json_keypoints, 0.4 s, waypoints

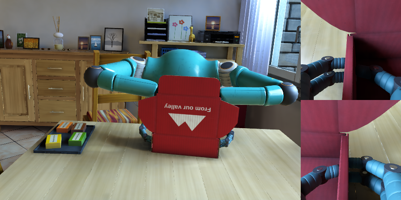R 597 -74 28, 75 -8 -66, 3 -99 15, 4, tips 0 -22 129, 12 1 131, -12 -2 129. L 592 166 33, 79 9 -60, 0 -99 -14, 6, tips 0 14 129, 12 -10 129, -12 -9 129. Base. Camera 1553 61 422, -96 -14 -24, -15 99 3
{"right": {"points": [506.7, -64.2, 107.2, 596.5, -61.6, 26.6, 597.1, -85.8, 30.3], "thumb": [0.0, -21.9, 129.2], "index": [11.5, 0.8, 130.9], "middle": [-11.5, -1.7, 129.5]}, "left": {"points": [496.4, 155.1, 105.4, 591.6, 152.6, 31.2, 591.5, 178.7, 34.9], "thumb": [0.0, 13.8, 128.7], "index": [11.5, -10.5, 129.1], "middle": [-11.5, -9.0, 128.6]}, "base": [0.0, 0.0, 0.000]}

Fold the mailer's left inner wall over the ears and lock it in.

{"right": {"points": [507.1, -64.6, 105.4, 597.4, -64.1, 25.7, 598.0, -84.4, 29.0], "thumb": [0.0, -6.9, 120.7], "index": [11.5, -10.9, 122.8], "middle": [-11.5, -10.6, 123.5]}, "left": {"points": [492.2, 155.9, 90.8, 590.8, 157.1, 21.3, 590.5, 180.7, 25.5], "thumb": [0.0, 12.2, 128.1], "index": [11.5, -8.5, 129.1], "middle": [-11.5, -9.2, 129.4]}, "base": [-0.1, -0.1, 0.000]}
